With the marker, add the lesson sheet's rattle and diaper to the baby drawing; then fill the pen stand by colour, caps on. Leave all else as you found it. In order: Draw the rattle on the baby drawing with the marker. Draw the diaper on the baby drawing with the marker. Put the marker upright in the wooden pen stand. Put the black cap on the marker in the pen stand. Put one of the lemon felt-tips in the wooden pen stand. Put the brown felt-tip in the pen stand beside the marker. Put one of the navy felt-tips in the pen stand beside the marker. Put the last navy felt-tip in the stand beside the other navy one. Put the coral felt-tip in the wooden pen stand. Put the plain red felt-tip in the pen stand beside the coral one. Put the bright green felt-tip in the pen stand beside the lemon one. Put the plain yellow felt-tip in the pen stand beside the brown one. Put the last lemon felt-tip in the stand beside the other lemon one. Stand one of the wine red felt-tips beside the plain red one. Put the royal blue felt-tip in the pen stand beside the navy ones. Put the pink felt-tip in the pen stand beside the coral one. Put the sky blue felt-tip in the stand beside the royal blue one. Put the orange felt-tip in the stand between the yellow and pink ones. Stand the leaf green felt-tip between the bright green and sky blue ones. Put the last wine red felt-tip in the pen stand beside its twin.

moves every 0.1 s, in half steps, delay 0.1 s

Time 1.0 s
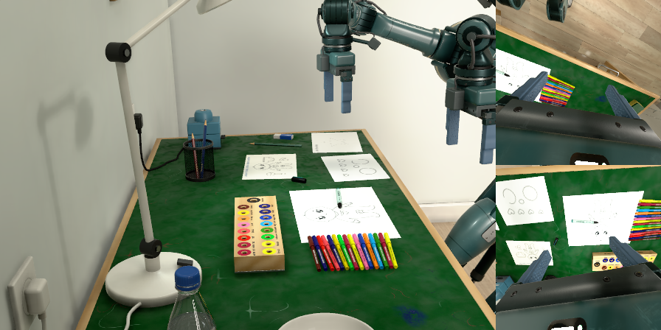C520 R550598606500600500519500402110e573555676 L600602522500600499519500402110e664561487

hold
B500502498
B501507492
B501515484
B502522477
B502527471
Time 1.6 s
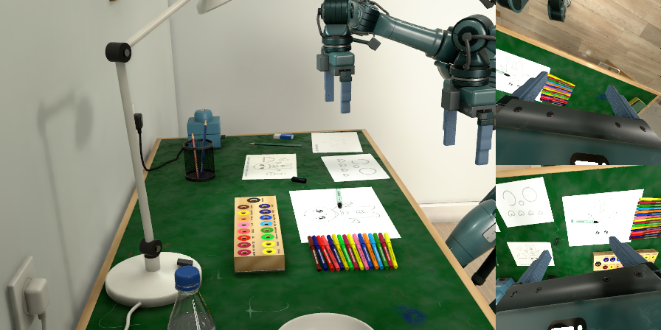C520 R550598605500600500514500401110e576556675 L595602519500600499513500401110e659561482

B503531466
B503533464
B504533464
B504531466
B503528469
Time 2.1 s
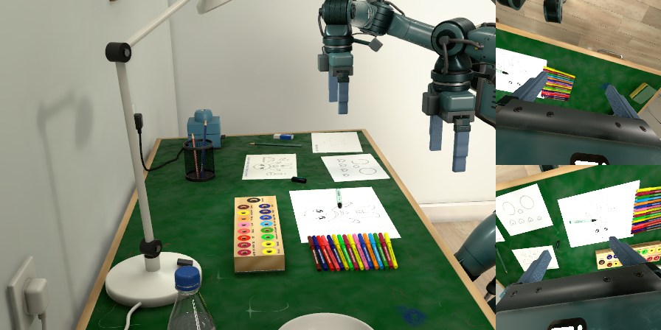C520 R550598604500600500501500400110e585555669 L583602512500600500500500400110e642561467

B502523475
B501518481
B501511488
hold
hold
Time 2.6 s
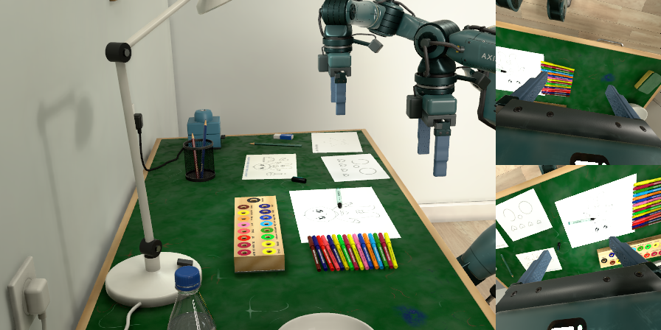C520 R550598603500600500496500400110e589555666 L579602510500600500495500400110e633561461

hold
hold
hold
hold
R500504503501492510460 L500500500500500500460
R500508508502482520460 L500500500500500500460
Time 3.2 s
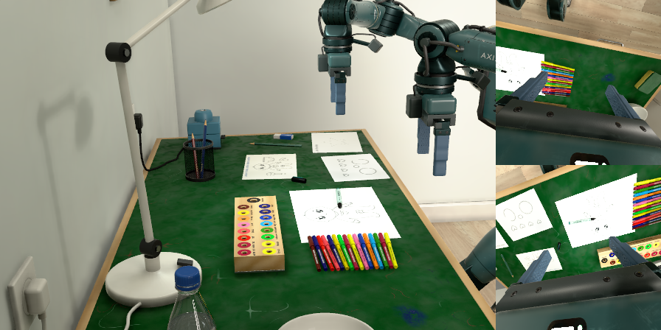C520 R549599604495600500500500400101e589555667 L579602510500600500495500400101e633561461

R500512514503468535460 L500500500500500500460
R499514517504454551460 L500500500500500500460
R501516518507444560460 L500500500500500500460
R501516516507440562460 L500500503500502500460
R498514513508440561460e535514572 L497506514500508500460
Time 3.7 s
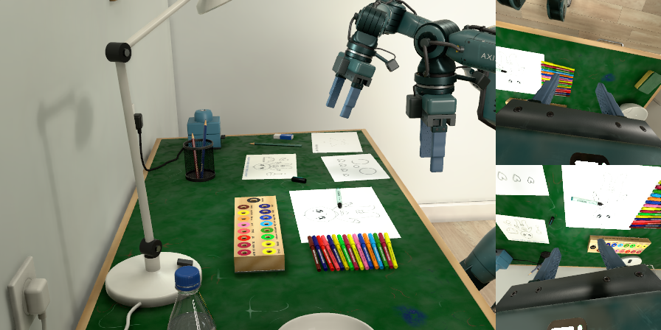C520 R549602608453588494537514408061e595557683 L579602510500600500495500400061e633561461

R497512514508442561465e539522573 L491514531500516500463
R495510513509444560500 L483526555500528500500
R497510508509446560500 L476536577500540500500
R497506506509446560500 L472542593500548500500
R500502506511448561500 L472544598500550500500e422462560
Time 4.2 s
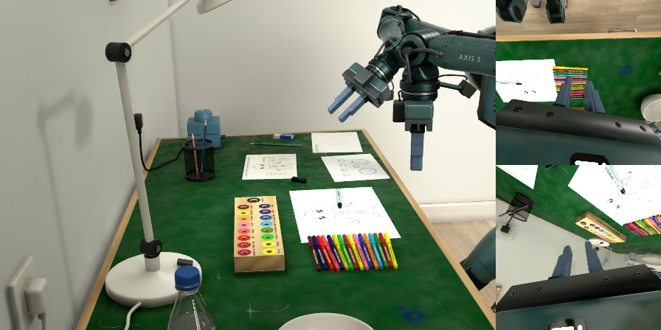C520 R548605610422553467560551438026e606567702 L574609526500600499466499406024e621554469

R505496506515450563500 L472544598501550501500e422470565
R513494505516452564500 L470544600503552500500e420484570
R518492505521452563500 L470544600503552500500e421496574
R521492508525454562500 L470546600501550501500e424504580
R522494509531454559500 L470544597501550501500e430510583
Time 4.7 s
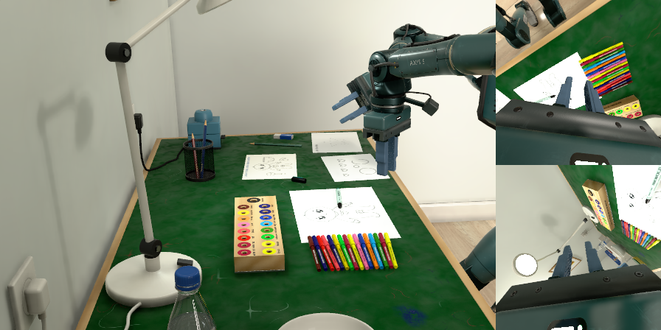C520 R552604612424516437538589476026e621581715 L566621553500600499427499432024e599550489

R525498509538456555500 L470544597501552501500e434518587
R525502512544456552500 L470544597501552501500e441524586
R525504515549456550500 L470544600501552501500e446530589
R523510519555456547500 L470544600501552501500e453536593
R525514521558456544500 L470544600503550500500e460540595
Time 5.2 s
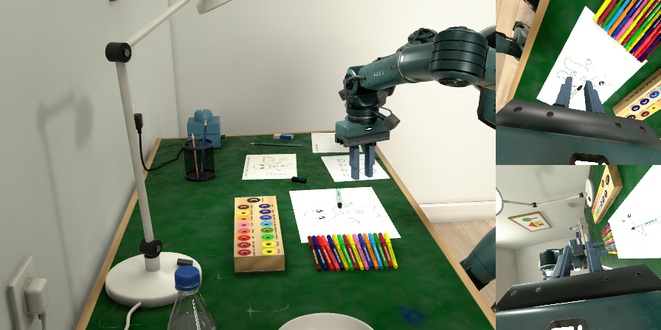C520 R558605616448518417492596526026e632582720 L558633579500600499404500473024e584557513

R526524519560456540500 L470542594501548501500e469542590
R528532521563456537500e503478500 L472538587501546501500e478540584
R530548521565458535500 L478530564501534501500
R533560518566462532500 L486518541501522501500
R536570515566462529500 L492508518
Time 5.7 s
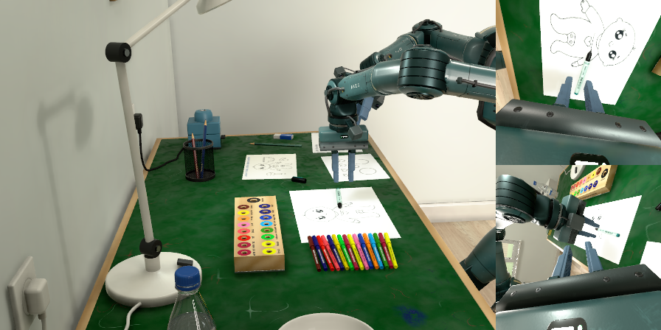C520 R566615621469554422446558561026e633576720 L552642599501600500400501508024e578567533

R536578515566464529500
R535580511563464532500
R532574505554466531500
R523554504540474525500
R516532502525484518500e479488487
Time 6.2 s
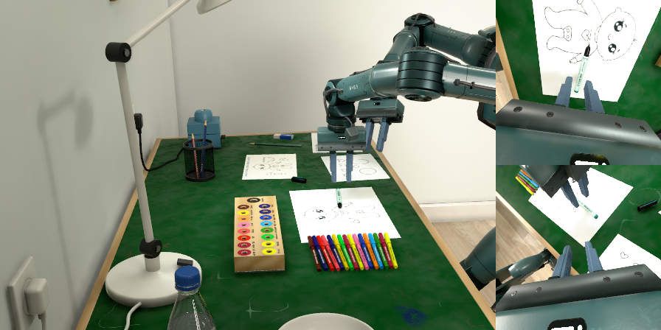C520 R575634623470580449418507558026e625572716 L551642599500600500400500509024e578567533

R508514500512492510500
hold
hold
hold
L497506491
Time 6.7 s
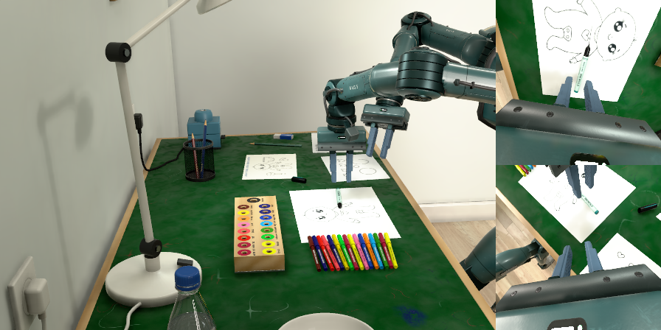C520 R576636623468582452416500555026e624570715 L551642599500600500400500509024e578567533

L495516483500502500500
L491530473
L491538467
L494538473
L496536484
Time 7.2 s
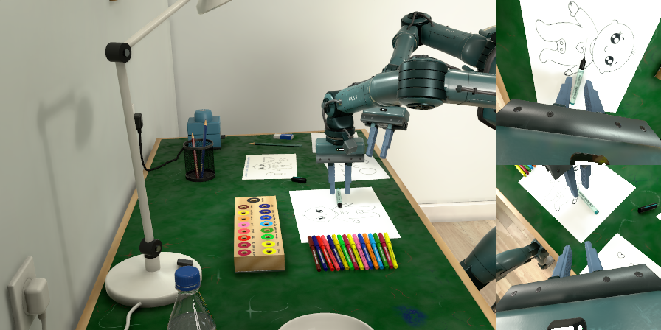C520 R576636623468582452416500555026e624570715 L549651592500600500401500510024e578571528

L499526496
L500516500
hold
hold
hold
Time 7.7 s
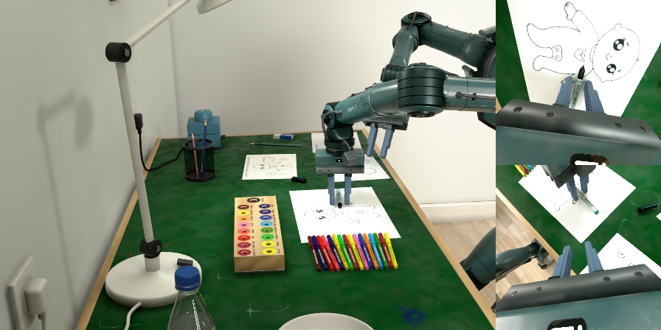C520 R576636623468582452416500555026e624570715 L549654592500600500401500510024e577574528

L500500500500500500476
hold
hold
hold
hold
hold
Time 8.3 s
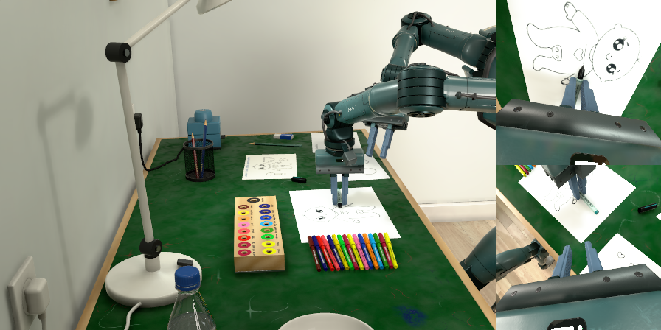C520 R576636623468582452416500555026e624570715 L549654592500600500401500510010e577574528

L500494500e501490501
L500486500
L499474493504500502500
L498464480514498500500
R496506496 L494460459530496500500
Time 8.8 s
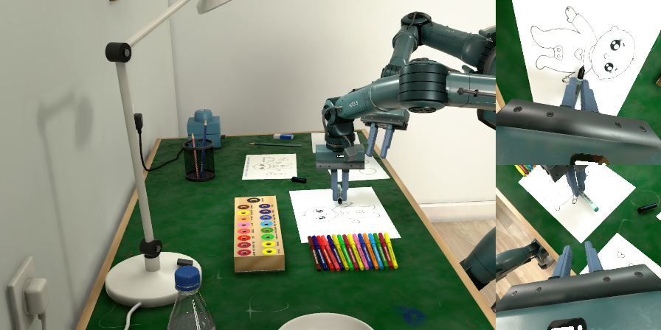C520 R576636623468582452416500555026e624570715 L549647589499600507400499509010e578570523

R490512490 L492468433548494499500
R484524480 L490478413562492496500e559538326
R476534468 L490480405569490495500e582560330
R470542462 L490482405568490496500e591570357
R466544461 L490486408562492496500e592572391
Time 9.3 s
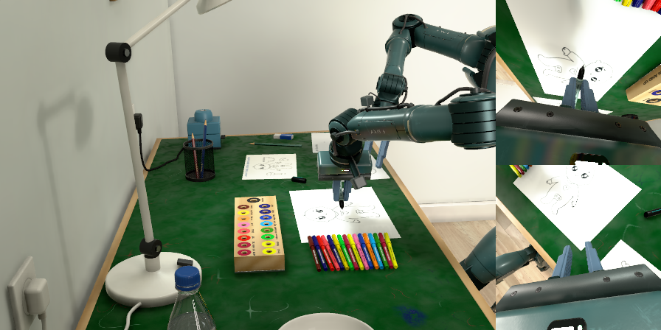C520 R570645616469582452416500555026e613572709 L547641566499579561400499501010e595581483

R470540465 L490496425550494497500e567556434
R478536474500498500500 L492516450533496500500
R486530485 L497524476517498501500
R495522494 L500522492
R500516500 L500516500
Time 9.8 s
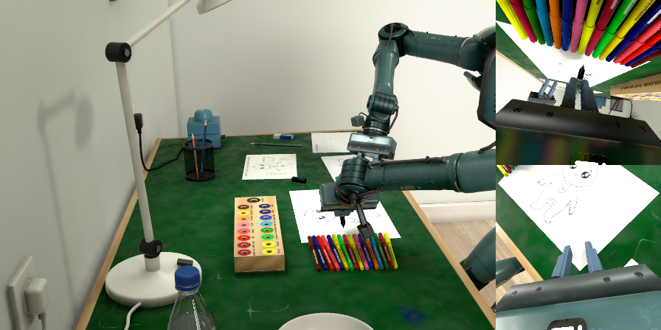C520 R566653611469582452416500554026e605577702 L546645557498564577400499499010e606592473

R501512501
R499506501
hold
hold
L500506500
L500510500
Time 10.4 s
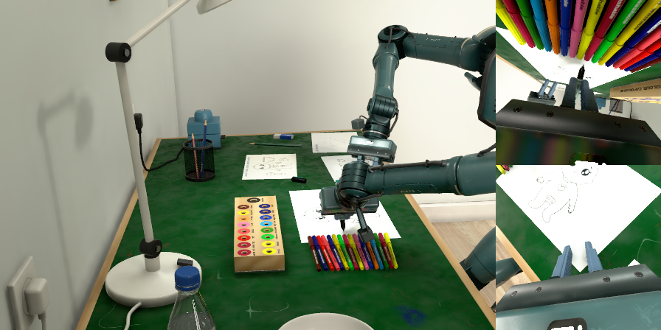C520 R565653611469582451416500554026e605578702 L546646557499564576400499499010e605592473

L500510500
L500508500
L500506500
L499506501
hold
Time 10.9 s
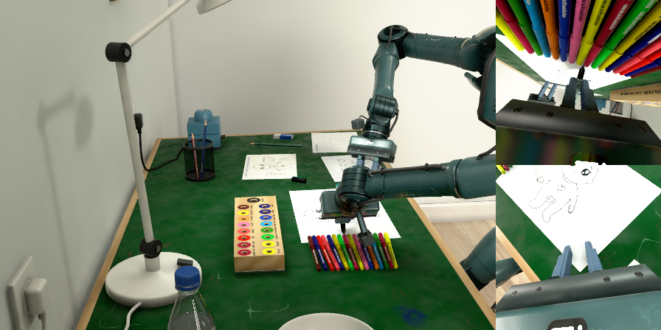C520 R565653611469582451416500554026e605578702 L546647557499564577400499499010e605593474

L499506499
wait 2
L503506506
L505504511
L508504517
L508504520
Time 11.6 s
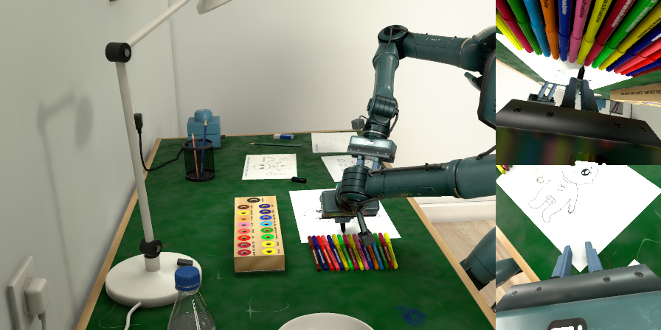C520 R565653611469582451416500554026e605578702 L546648559498565576400499499010e605593474

L504504519
L501504518
L498504518501500499500
L498502518
L495502518
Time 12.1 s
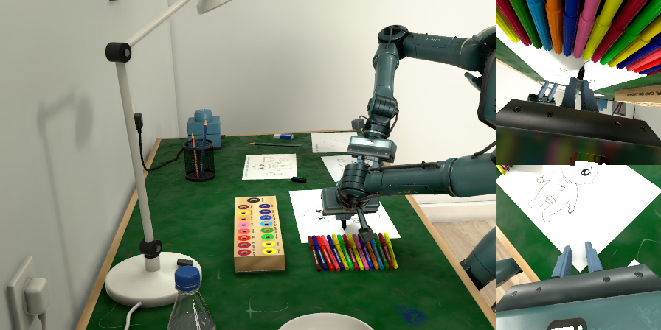C520 R565653611469582451416500554026e605578702 L547648564499564576400500499010e603594476

L492502515
L489502505
L486502500
L487502495
L487502493
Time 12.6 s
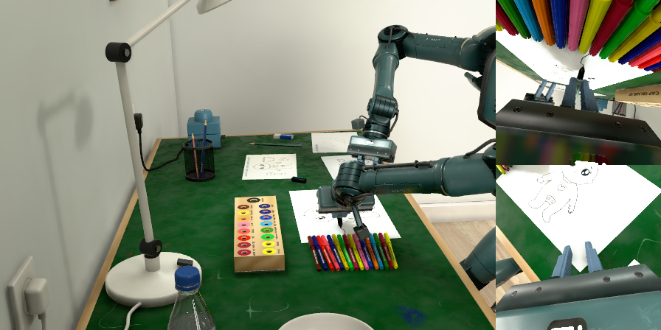C520 R565653611469582451416500554026e605578702 L545648565499564577400500499010e601594478

L489502488e499496501
L490502487e500496500
L492502486e501498499
R501506501 L496502487e504500496
L498502486e506500495
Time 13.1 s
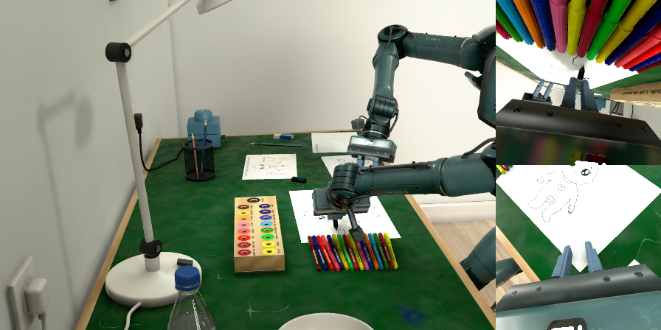C520 R565653611469582451416500554026e605578702 L542648563499564577400500499010e601594478

L500502486e507500493
L503502486e507500493
L505502487e509500492
L506502489e509500492
L509502489e509498492
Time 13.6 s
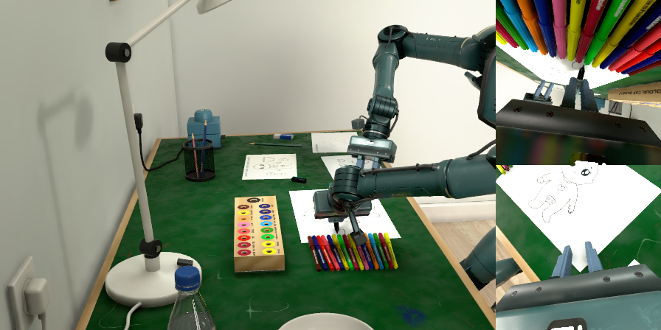C520 R565653611469582451416500554026e605578702 L543648559499564577400500499010e603594476

L512502492e509496492
L513502493
L513502496
L514502498
L514502500
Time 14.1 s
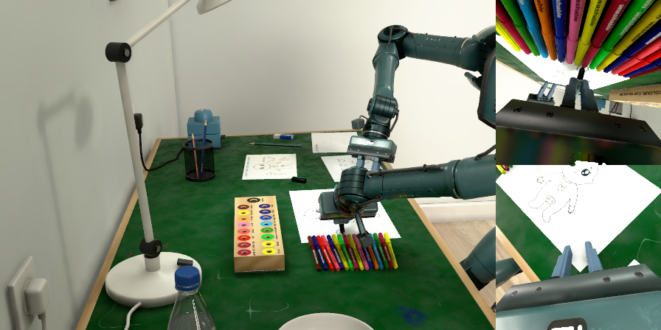C520 R565653611469582451416500554026e605578702 L546648557499564577400500499010e606593473

L513502502
L513502505
L513502507
L512502510
L511502512
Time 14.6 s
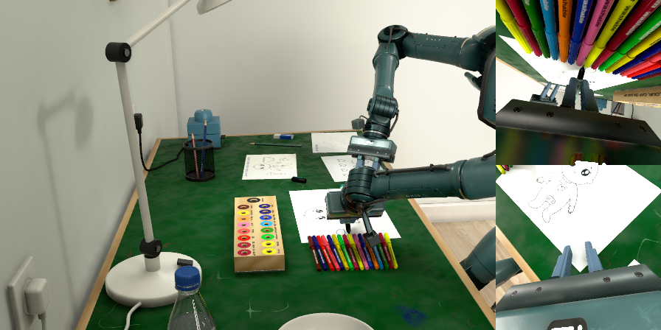C520 R565653611469582451416500554026e605578702 L549648558499564577400499499010e607593472

L507502513
L505502514
L504502516
L501502516
L498502516
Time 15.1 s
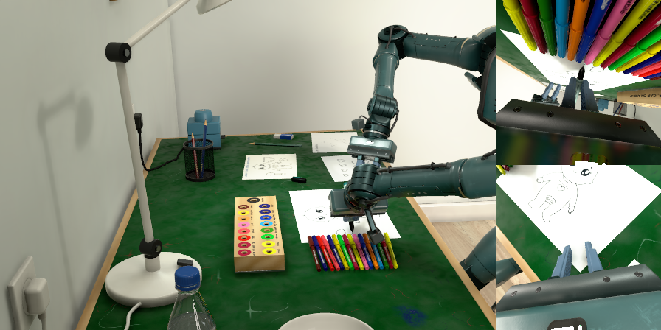C520 R565653611469582451416500554026e605578702 L551648561499565576400500499010e606593473

L497502517
L494502517
L491502514
L488502511
L487502510
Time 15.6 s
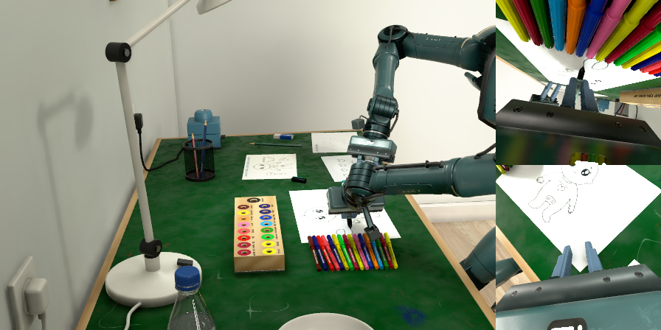C520 R565653611469582451416500554026e605578702 L550648565499564576400500499010e604593475

L486502508
L484502504
L483502502
L484500501
L490496501
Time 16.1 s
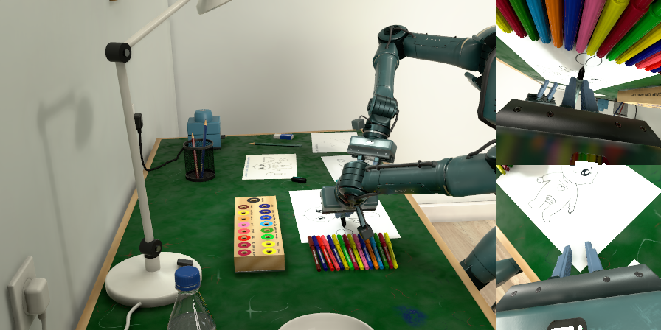C520 R565653611469582451416500554026e605578702 L546648566499564577400500499010e602594477

L499492496e500488497
L519492479
L535496464
L528504474
L510506490
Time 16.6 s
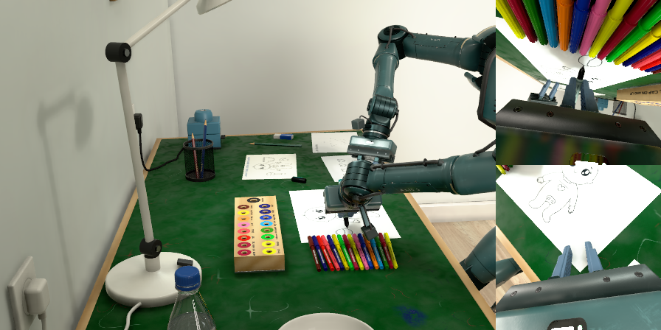C520 R565653611469582451416500554026e605578702 L551647561498564577400500498010e607592472

L500506500
L500506500
L507504502
L514502500
L516502499
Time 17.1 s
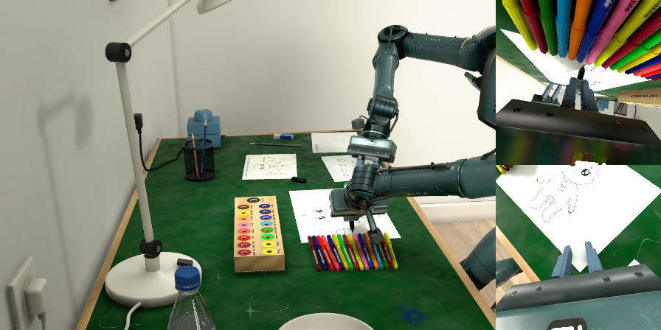C520 R565653611469582451416500554026e605578702 L552648561499564577400499499010e607593472

L516502499
L517502501
L518500499
L518500499
L514500500
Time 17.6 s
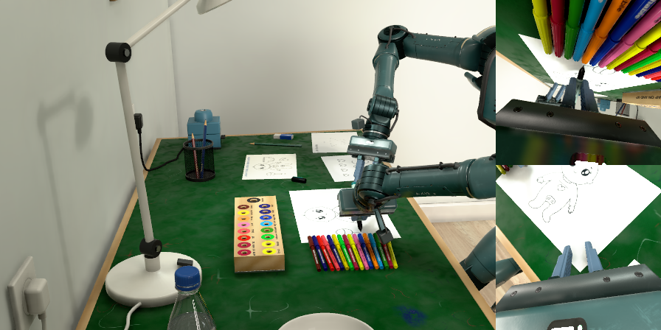C520 R565653611469582451416500554026e605578702 L557648561499564577400500499010e610592470

L508500500
hold
hold
hold
L498504504
L498506510
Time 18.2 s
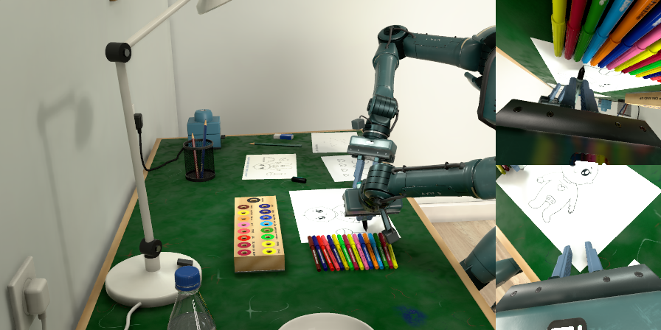C520 R565653611469582451416500554026e605578702 L558648561499564577400500499010e611592469

L501506510
L502506511
L505506511
L510506510
L511506509
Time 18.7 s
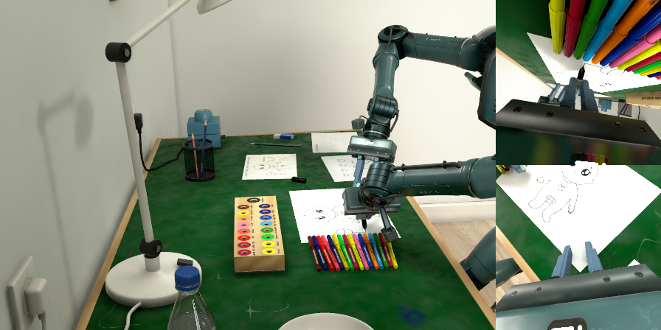C520 R565653611469582451416500554026e605578702 L558648563498565576400499498010e610592470

L511506506
L513506502
L514506500
L514506498
L511506495
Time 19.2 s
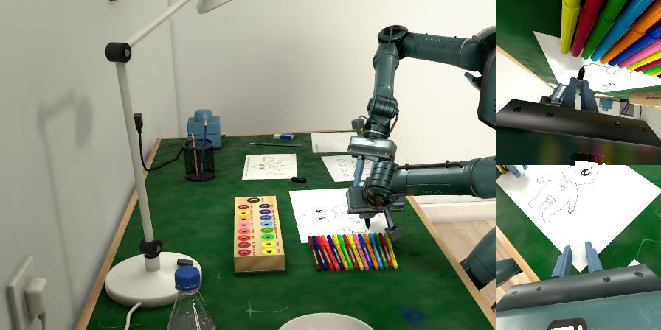C520 R565653611469582451416500554026e605578702 L561648563498564577400499498010e611592469

L509506492
L509506489
L506506489
L503506489
L499506487
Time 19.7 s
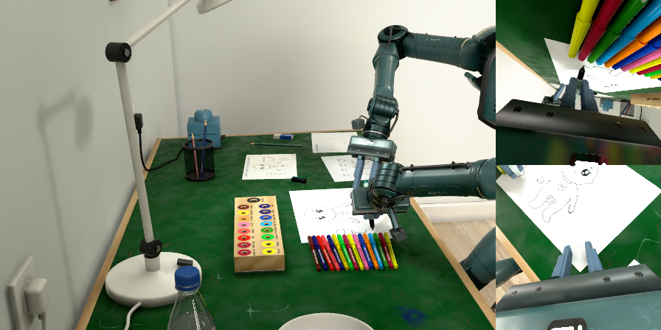C520 R565653611469582451416500554026e605578702 L562648562499564577400499499010e613592468

L496506487e501496499
L495506489e499496501
L490506490e500498500
L490506493e497502503
L489506494e493498504
